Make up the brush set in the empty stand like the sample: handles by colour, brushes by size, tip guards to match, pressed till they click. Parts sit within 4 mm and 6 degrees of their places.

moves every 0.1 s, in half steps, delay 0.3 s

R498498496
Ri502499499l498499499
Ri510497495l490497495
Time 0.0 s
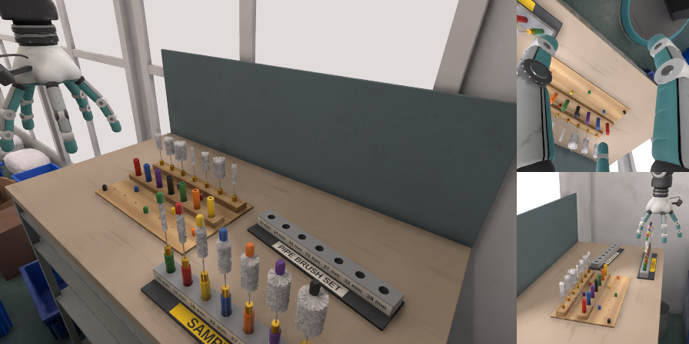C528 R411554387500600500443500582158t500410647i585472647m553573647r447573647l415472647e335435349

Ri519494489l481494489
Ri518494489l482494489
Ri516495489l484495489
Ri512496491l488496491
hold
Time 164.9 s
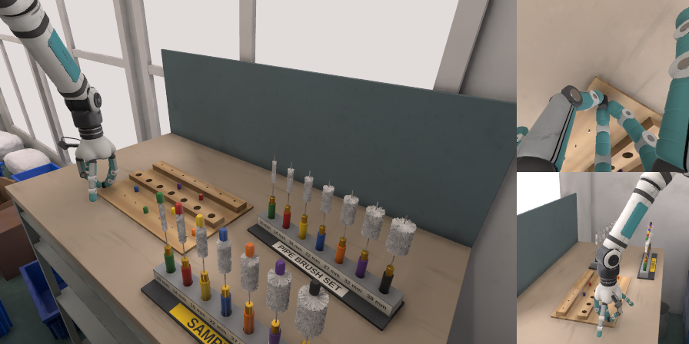C528 R387621454502600497587500548008t500487646i607465633m507510646r494509646l392465633e387480390

R588464448500500500500i494502504l507502504
R590466447i494502504m495494496r504493496l507502504
R589468445500500500500t500509495i493502504l507502504
R590468447i494502504r505493496l507502504
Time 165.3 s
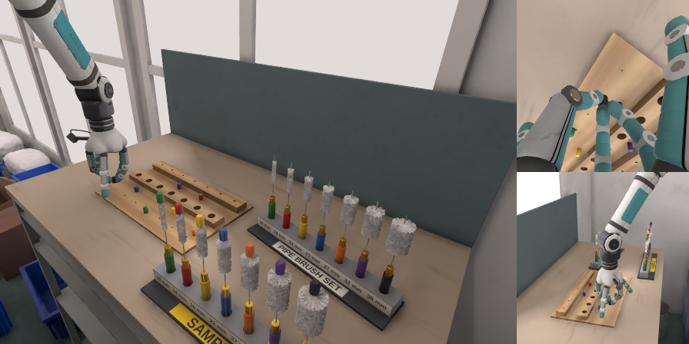C528 R402612445501600497587500549008t500487646i600467639m507510646r494509646l399467638e395469384

R590470447i495502503m495493496l506502503
R589470445
R589470445500500500500i499501500
R590470447
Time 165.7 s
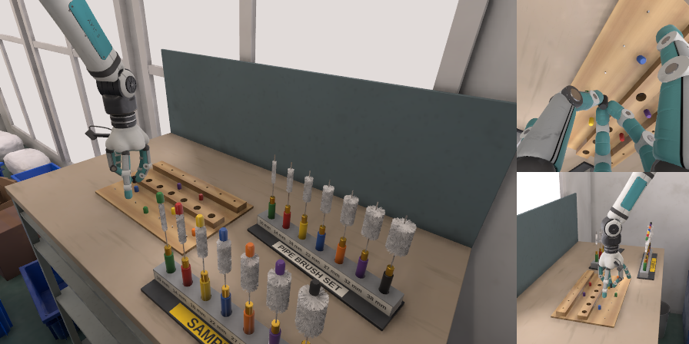C528 R422605434501600498587501549008t500487646i593469643m507510646r493509646l407470643e405461376

R590472447i499500500r505493495
R590472447
R589472445502500499500
R589472445
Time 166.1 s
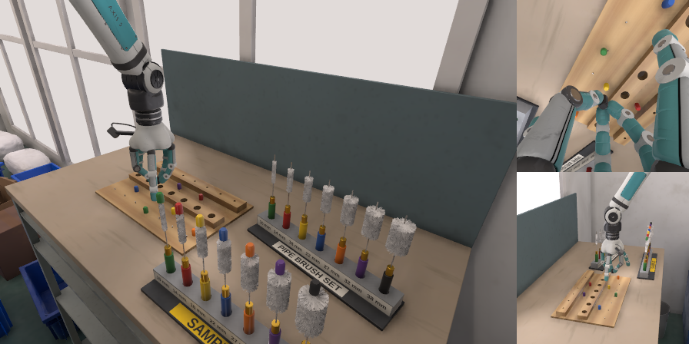C528 R441599422500600498587501549008t500487646i590471645m507510646r494509647l410471645e415456367

R591472444
R592472446
R590474447
R590472447
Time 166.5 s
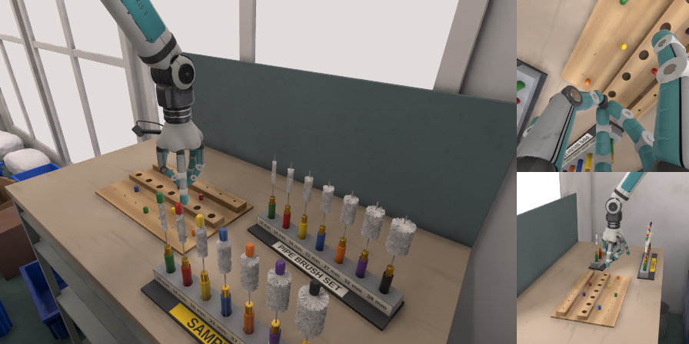C528 R461593411500600499587500549008t500487646i590471645m507510646r494508646l410471645e423452358

R589472445500498500500
R591474444
R591474444
R590474447
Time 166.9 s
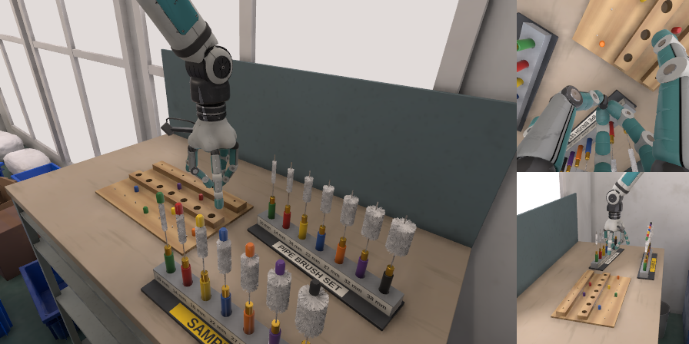C528 R481588400500600499587501549008t500487646i590471645m507510646r494508646l410471645e430452351

R590474447
R590474447
R591474444
R591476444502500499500
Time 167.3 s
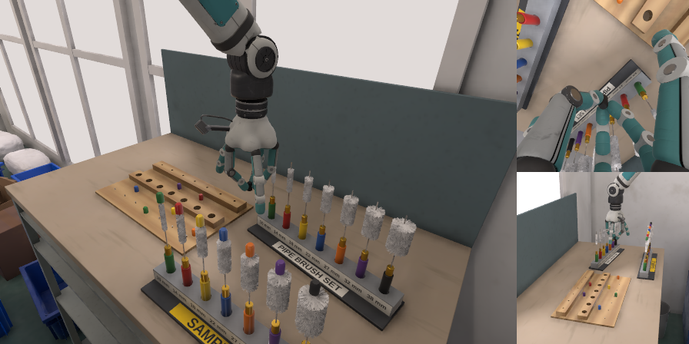C528 R501582388500600499587501549008t500487646i590471645m507510646r494508646l410471645e437453344

R590476447
R590476447
R590476447
R589478445
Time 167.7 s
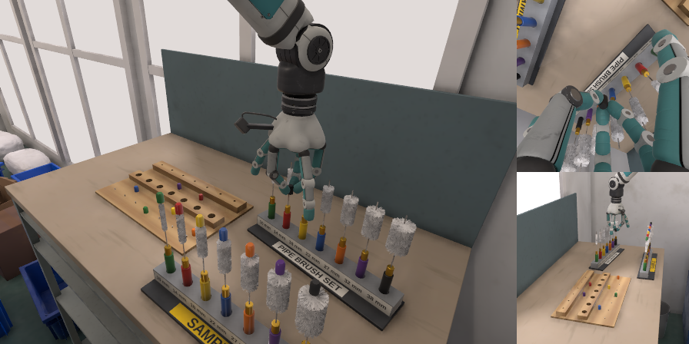C528 R521577376500600500587501549008t500487646i590471645m507510646r494508646l410471645e446458339

R591478444
R590480447
R584484449
R576488455500500500500
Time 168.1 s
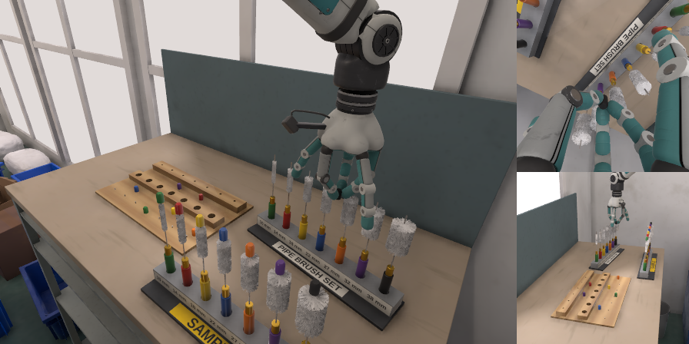C528 R542572365499600500587500549008t500487646i590471645m507510646r494508646l410471645e455465334

R555496467
R533502480
R513500490
hold
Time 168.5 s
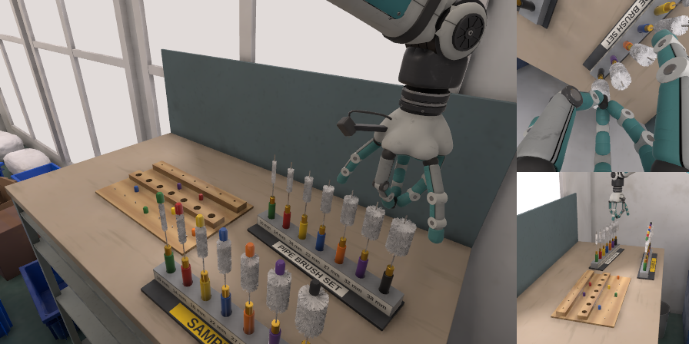C528 R560569354499600500587501550008t500487646i590471645m507510646r494508646l410471645e465480330

hold
hold
hold
hold
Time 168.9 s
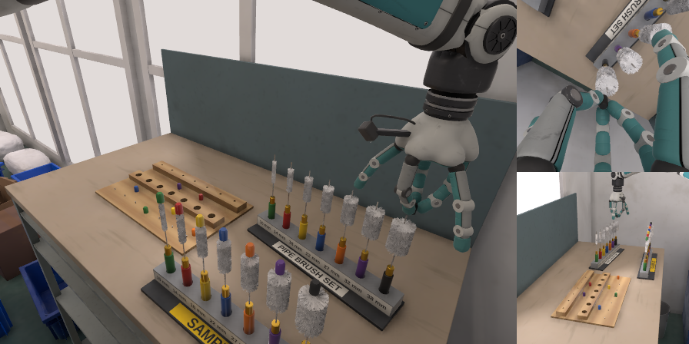C528 R565569351499600500587501550008t500487646i590471645m507510646r494508646l410471645e468485329

R496498502
hold
Rm496492495r504493496
hold
hold
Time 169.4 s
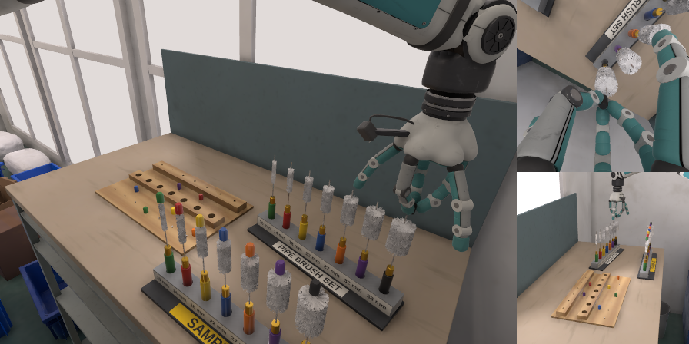C528 R565570352499600500587501550008t500487646i590471645m507510646r494508646l410471645e468485329

R497502504501500497500t500514491i501500499m492489492r507489492l499499499
R495506509498500496500t500520487m489485488r510485488
R494512507
R496516502499500498500i500500501l500500501
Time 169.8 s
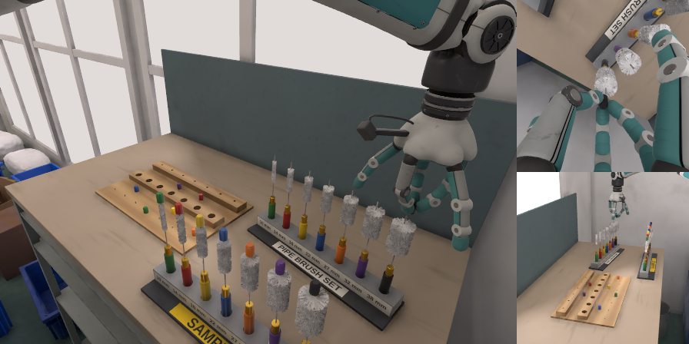C528 R565570352499600500587500550008t500487646i590471645m507509646r494508646l410471645e468485329

R499516498i499500501l501501501
R499514498r510487490
R497516499
R497518499
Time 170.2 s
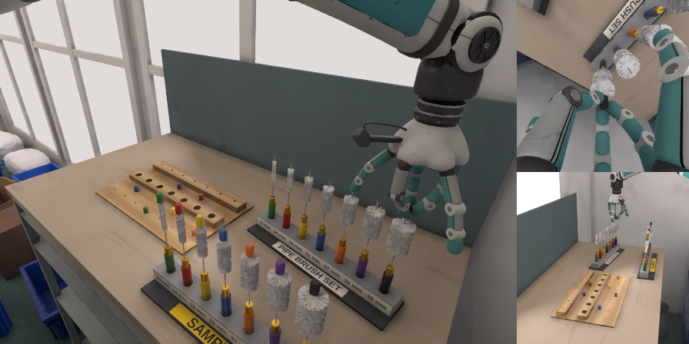C528 R565573353501600499587499550006t500488646i591470644m507509646r494507645l409470644e468485330

R497518499
R496520497
R496520497
Rm492484489r506488492
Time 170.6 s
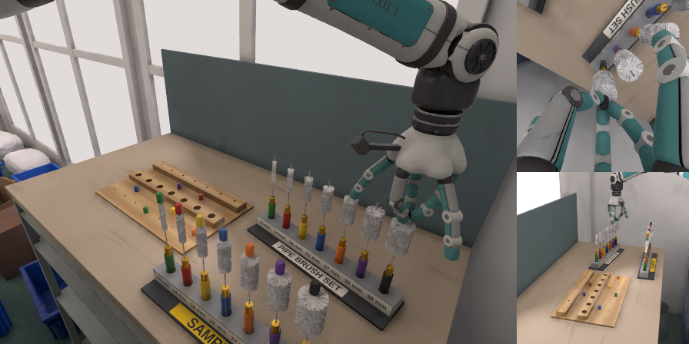C528 R565576353502600499587499550005t500488646i589471645m506509645r495507645l411471645e468486330

R496508497
R495498498
R496488497
R497480499
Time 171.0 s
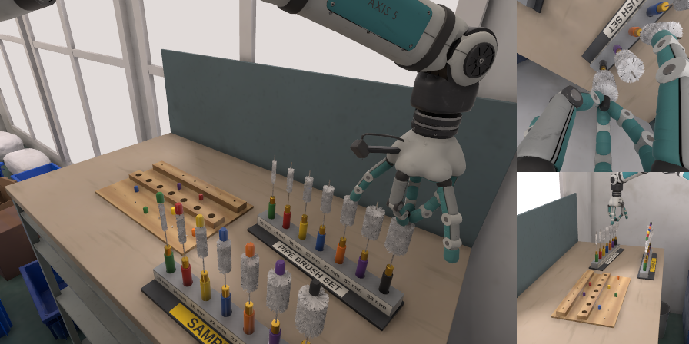C528 R565577353502600499587499550004t500488646i589471645m506509645r496506644l411471645e468487330

R497478499
R495484498t500520487m493483489r505489493
R496490497
hold
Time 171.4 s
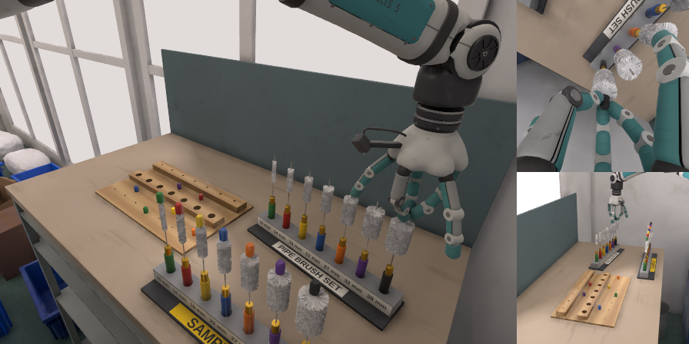C528 R565574353501600499587499550004t500488646i589471645m506509645r496506644l411471645e468486330

hold
hold
hold
R497488499
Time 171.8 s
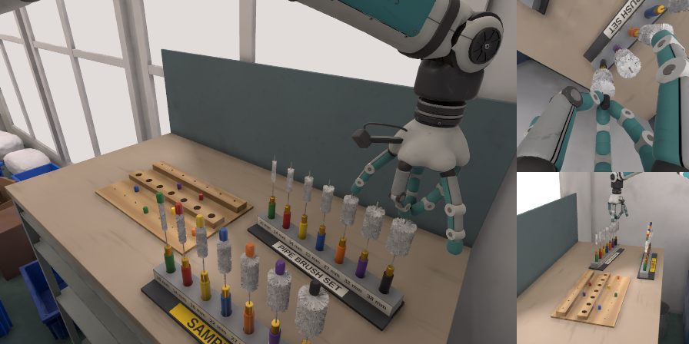C528 R565573353501600499587499550004t500488646i589471645m507509646r496506644l411471645e468485330

R497480499
R496476495t501520487m492482488r504489494
R495480494
R495488494
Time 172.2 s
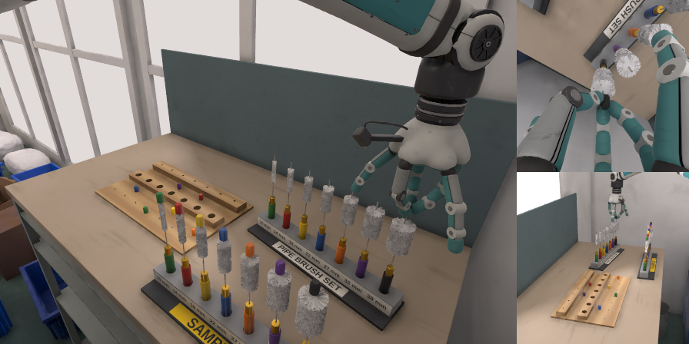C528 R565571353501600499587499550004t500488646i589471645m507509646r496506644l411471645e468485330

R496494497
hold
Rt501521486m491483487r504490494
R497500499
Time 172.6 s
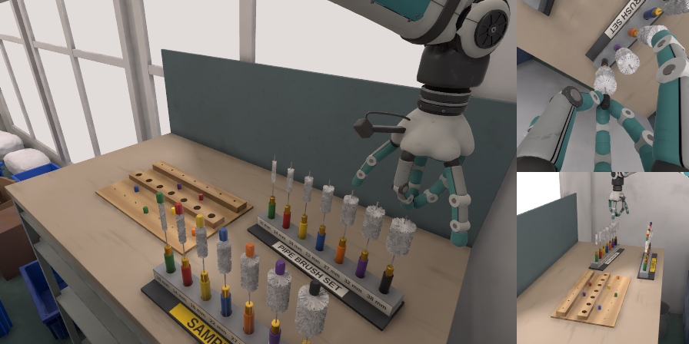C528 R564568352501600499587499550004t500488646i589471645m508508646r496505645l411471645e467482329

R502506499t501520486m490482486r505493494
R504514500t501519487m489481486r506494495
R502520499
R500522500t501518487m489480485r506495495
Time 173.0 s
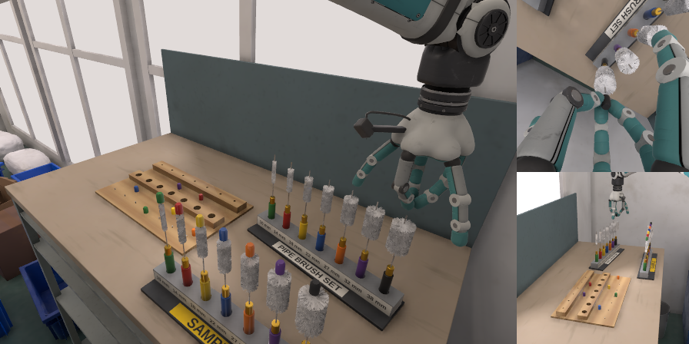C528 R565568352501600499587499550004t500489645i589471645m509509646r495503644l411471645e467482329

R497520499t501518487
R497516499t501518487m488480485r507495495
R497510499t501518488
Rt501518488m487480484
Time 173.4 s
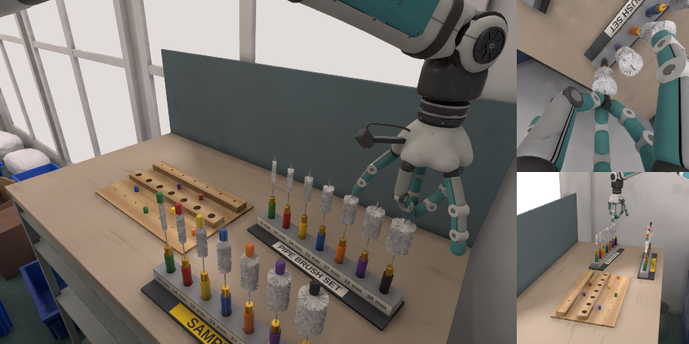C528 R566573352501600499587499550004t500489645i589471645m509509646r495504644l411471645e468486330

Rt502518488
Rt502518488r506495495
Rt501514491m490484488r505497497
R496496500t500505497m496494496r502499499
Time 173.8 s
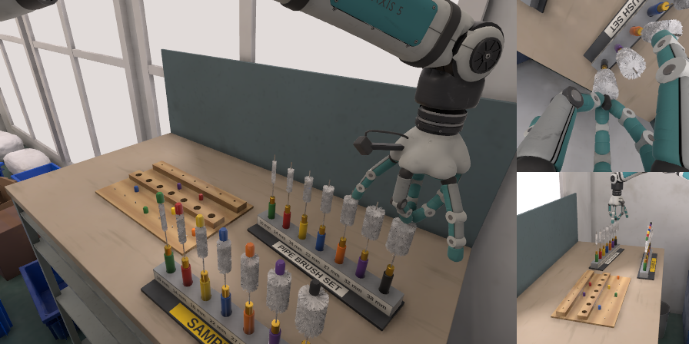C528 R566575352501600499587499550004t500490645i589471645m509510646r496504645l411471645e468487330

Rt500499500m501500500r500500499
Rr500500499
Rm500500499r500500499
Rt500500499m500500499r499501500
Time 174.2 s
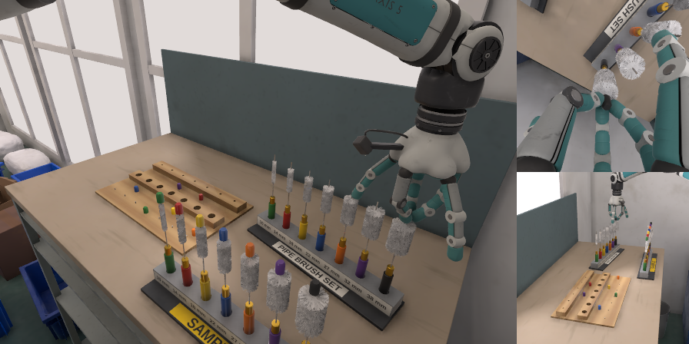C528 R565575352501600499587499550006t500489645i589471645m509510647r495505645l411471645e468486330

Rt500498499m501502499r498503500
Rt500497499
Rt500497500m501502500
Ri507498497r498503501l493498497
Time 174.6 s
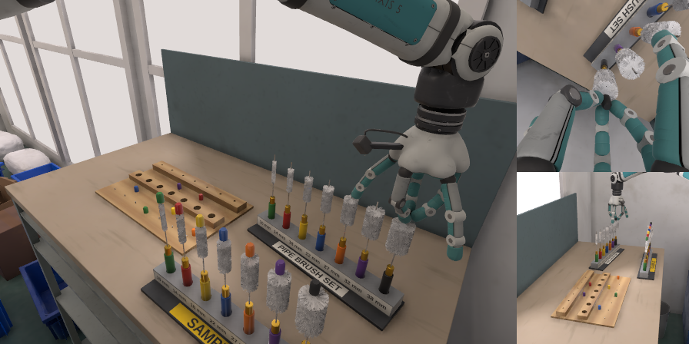C528 R565575352501600499587499550009t500487645i589471645m510512647r494506645l411471645e468486330

Rt500499501i513496492m500501500r497505501l485495492
R495496503t500499502i517495489r497505502l482494489
R492494506i515495489m499501500l487495490
Rt500499501i511497492l491497493
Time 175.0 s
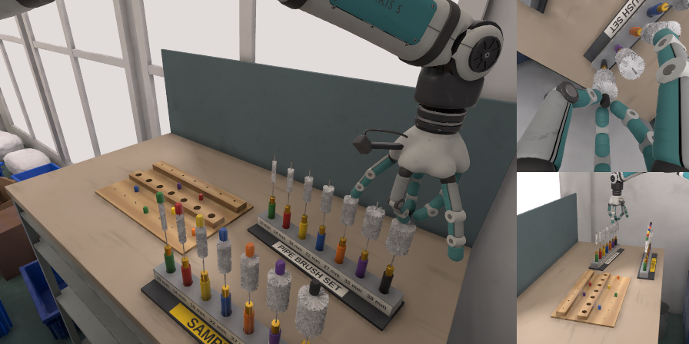C528 R565575352501600499587499550015t500484645i593469643m511513646r492509645l407470644e468486330

Ri506498495l494498494
Rt500502500i504499497m499500500r501499500l495499496
Rt500505500m498497500r503497500
Rt500505500l497499497
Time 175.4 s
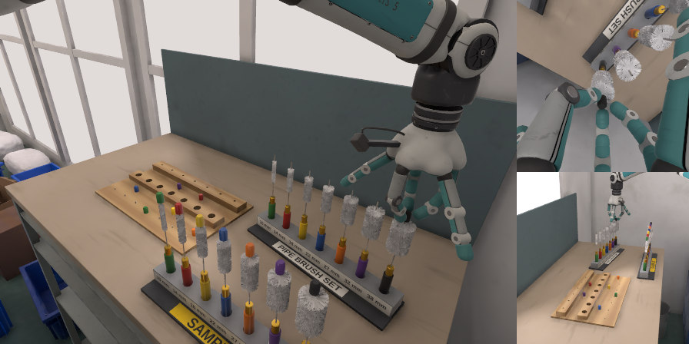C528 R565574353501600499587499550018t500483647i610464632m510514646r490513646l390464632e468485330

Rt500505500m498497500r503496500
Rm497496500
Rt500500499r500500499
Rt500507496m497496497r504495496
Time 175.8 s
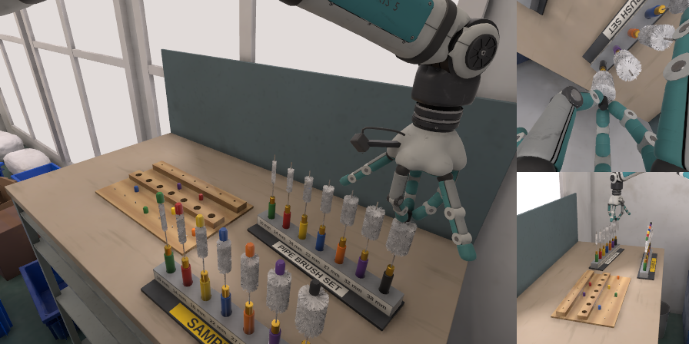C528 R565574353501600499587499550012t500487647i611464631m509512646r492511647l389464631e468485330

Rt500517489i499500501m493490492r509488491l501500500
R497500499t500520487i495501504m491488490r511486490l504501503
R497508499i493502506m491488490r510485490l506502505
R497518499i493502506l504501503
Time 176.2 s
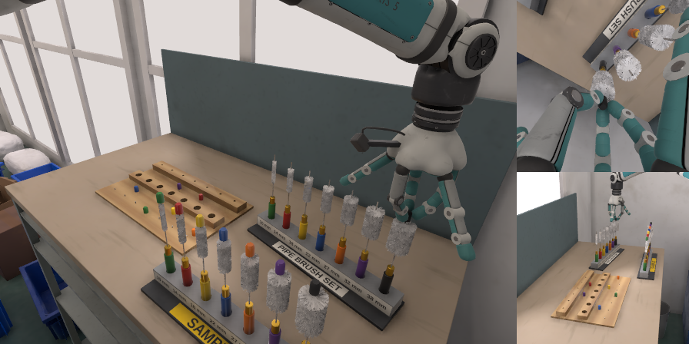C528 R565574353501600499587499550009t500488647i611464631m508510647r492510646l390464632e468485330

R497524499t500519488i494502505m489487490r511484489l502501502
R495526498t500521486i495502504m488486489r512482486l501500501
R495526498t500523484m487484487r514481484
Rt500524483m487482486r515481484l501500501
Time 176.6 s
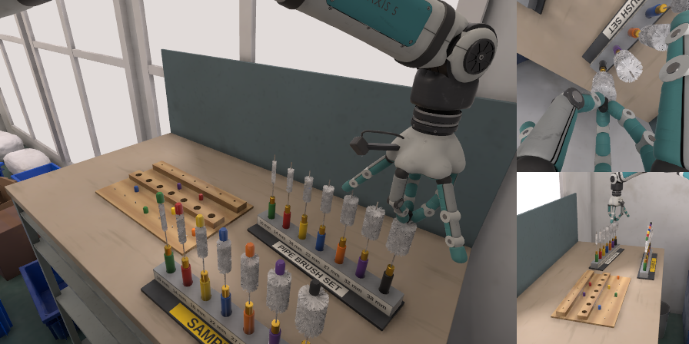C528 R565576353502600499587499550007t500490645i604466637m508509645r493510646l399467639e468486330

R496510497i499500501
R495498498t500523483
R495486498
R495478498
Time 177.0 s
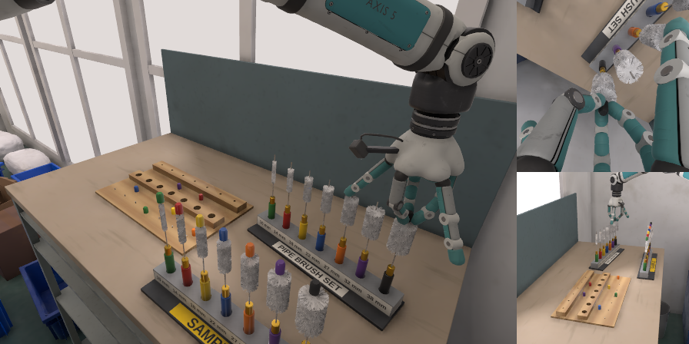C528 R565577353502600499587498550006t500491645i601467640m507510645r491509646l400467640e468487330

R496476497t500521485i499500500m487484487r514482486
R496482497t500516489m490488490r511486489l501500501
Ri498501501
Ri496502503m490487490l500501500
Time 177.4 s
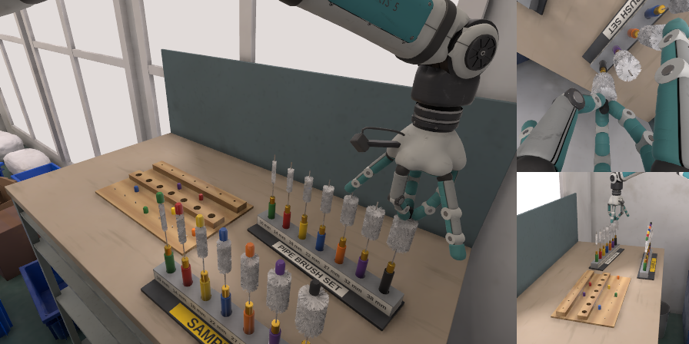C528 R565574353501600499587499550007t500491645i600467640m508510646r492509646l400467640e468485330

R497498499i495502503l499500500
hold
Ri499500500
R497504499i499500500l501500500
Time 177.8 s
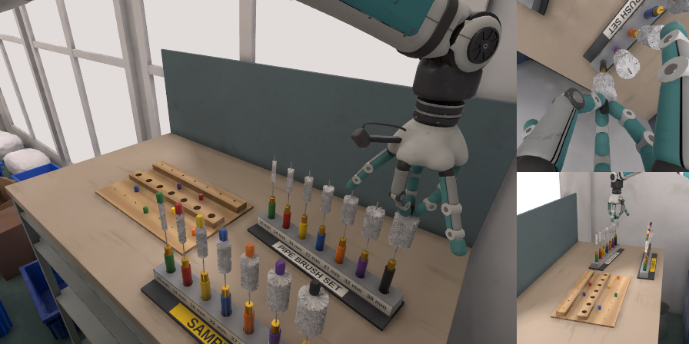C528 R565573353501600499587499550007t500491645i597469642m508510646r492509646l402468642e467484330

R497512499i498501501l502501501
R497516499i497501501m489487490l503501502
R497514499t500512492m492490493r508489492l502501501
R497510499t500504498i501500500m497497498r503496498l500499500
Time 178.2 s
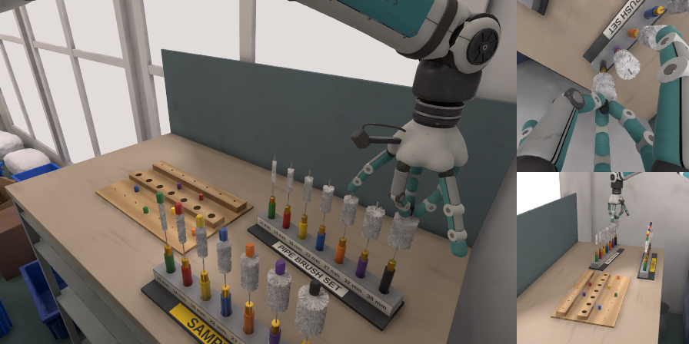C528 R565573353501600499587499550007t500491645i593470643m508510646r492509646l402468641e467485330

Rt500499500i502499499m501500500r500501500l498499499
Ri502499499m501501500r500501500
R497500499r500501500
Rt500500499m500501499r499501499
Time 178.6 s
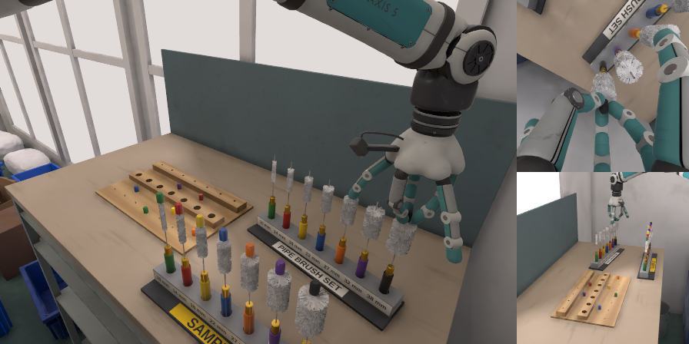C528 R565576353502600499587499550009t500490646i593470644m508511646r491510647l403468642e468486330

Rt500497500m501502500r498502500
Rt500493500i507498496m503505500r497504499l496499497
Rt500492501i512496492r498504500l494498495
Rt500495501i513496491m502503501r499503500l493498494
Ri512496491m500500501l491497493
R497494499i509497493l491497493
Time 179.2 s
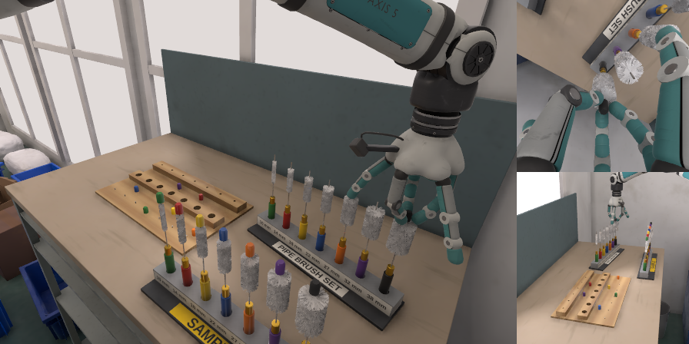C528 R565576353501600499587499550016t500486645i594469643m510514646r489513646l401468641e468486330

R497484499i506498495r501500500l493498494
R492470502499502498500
R474458519499510498500i501500499
R450452539500518500500l497499497
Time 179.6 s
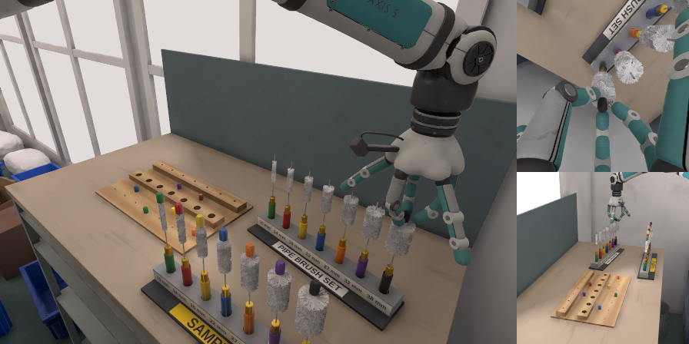C528 R565576353501600499587499550023t500481646i610464632m512516647r488515646l391464632e468486330

R430464557500524500500
R419480567500526500500i502499498
R413494569500526500500
R413500569500526500500
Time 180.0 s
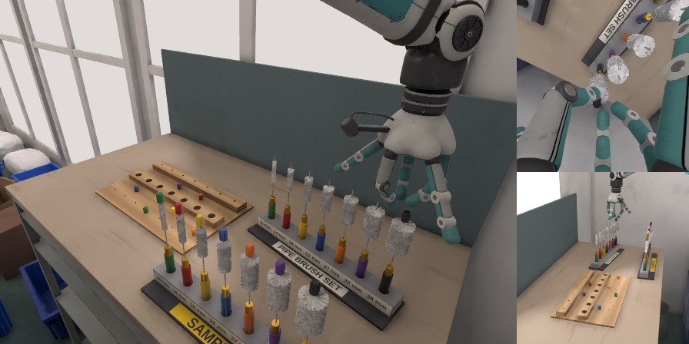C528 R559569357502600499590499543022t500481646i611464631m511515647r489515646l390464632e463477332

R413504569501526502500i501500499
R415506569501526502500
R415508569500526500500
R415510569500526500500
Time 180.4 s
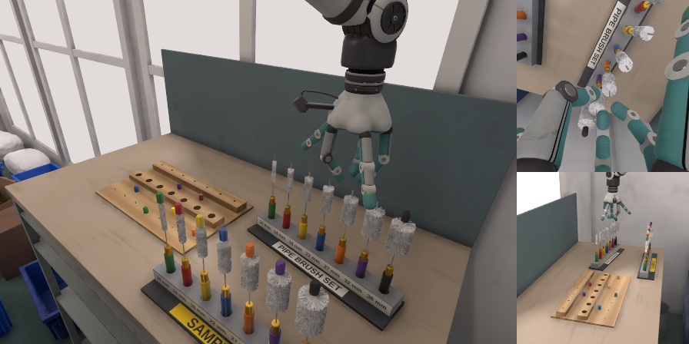C528 R541567373502600498597498524022t500481646i612463630m511515647r489515646l389464631e453464338

R415512569501528502500i502499498
R417514568501528502500
R416514566501526502500
R414514567500526500500i501500499
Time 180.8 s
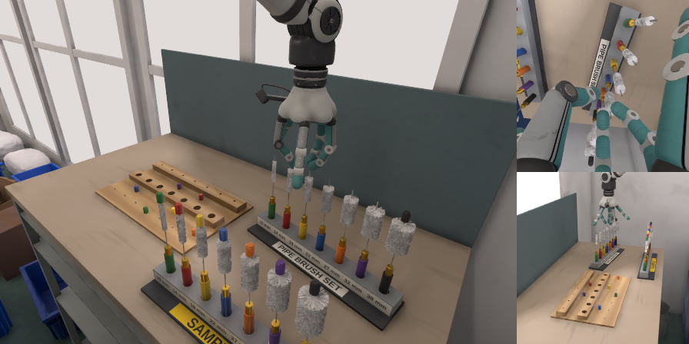C528 R523569388502600497600498505022t500481646i611464631m511515647r489515646l389464630e444458344

R414516567500526500500
R416518566501526502500
R419518567501526502500
R419520567501526502500i502499498
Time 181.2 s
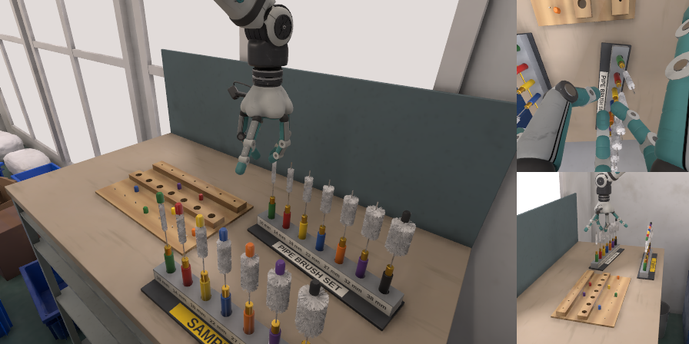C528 R505572404501600497599498484022t500481646i613463629m511515647r489515646l389464630e436456350

R418524565501526502500
R417526563501528502500
R420528564500528500500i500500499
R420532564500526500500
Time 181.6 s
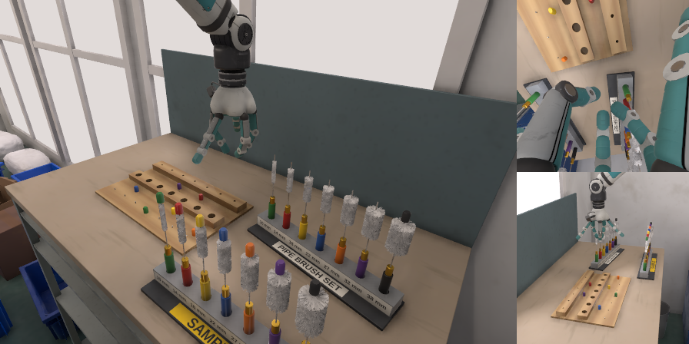C528 R486577419500600497594499465022t500481646i611464631m511515647r489515646l389464630e430457358

R421536563501526502500i500500499
R423540562503526501500i502499498
R426546559502526499500i502499498
R427552556500526500500
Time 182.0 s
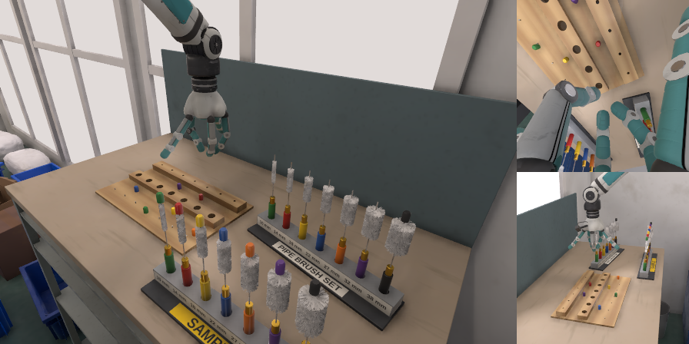C528 R468584434499600496584499446022t500481646i611464631m511515647r489515646l388464630e424461367

R434564553501526502500i504499496
R442572547503526501500i504499496
R456580534503526501500
R468580522503522501500
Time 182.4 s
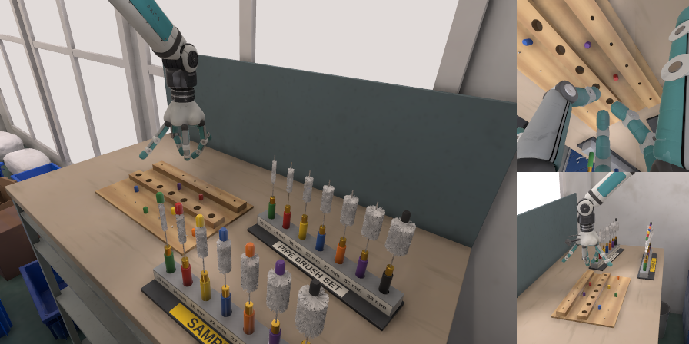C528 R452594448498600496572498430022t500481646i609464632m511515647r489515646l388464630e419469377

R483562510501512502500i503499497
R493538503
R499516498502500499500
Ri504499496
